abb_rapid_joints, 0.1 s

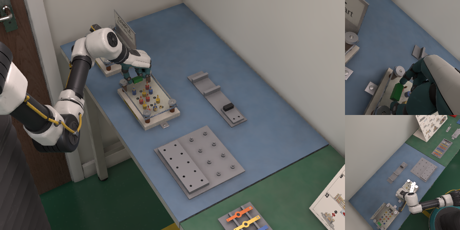R joints 14 11 85 -19 -77 54, 488 -386 64, 0 0 -100, 59 -81 0, 21, tips 15 21 124, 15 72 126, 7 44 68, -10 42 59, -22 40 54. Torso joints 447. Base. Camera -648 -618 1145, 67 7 -74, 10 -99 -1
MoveAbsJ [13.7,10.9,85.5,-19.2,-76.8,54.4], vmax, fine, tool0;
g_MoveTo 21.4;
Set_thumb [15.4,21.3,124.4];
Set_index [15.4,71.7,125.6];
Set_middle [6.6,43.8,67.8];
Set_ring [-10.0,41.8,59.3];
Set_little [-21.8,40.5,54.2];
Set_torso [446.6];
Set_base [0.0,0.0,0.0];

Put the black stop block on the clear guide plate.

MoveAbsJ [13.9,13.5,88.2,-16.4,-79.4,53.4], vmax, fine, tool0;
g_MoveTo 21.7;
Set_thumb [15.1,21.0,124.4];
Set_index [15.4,71.5,125.6];
Set_middle [6.6,43.8,73.7];
Set_ring [-10.0,41.8,61.3];
Set_little [-20.9,39.7,57.4];
